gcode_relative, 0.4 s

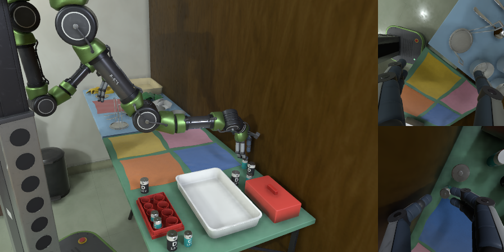R 658 -547 883, 28 -13 -95, -95 -15 -26, 35, tips 0 -26 146, 12 26 146, -12 25 147. L 462 202 1026, 0 0 -100, 98 17 0, 126, tips 0 75 145, 12 -74 147, -12 -74 147. Base. Camera -408 -1111 1523, 70 60 -40, 66 -75 3

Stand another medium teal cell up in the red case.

T1 G91 G1 X-0.2 Y1.6 Z-27.0 A0.0 B0.0 C0.0 S34.5
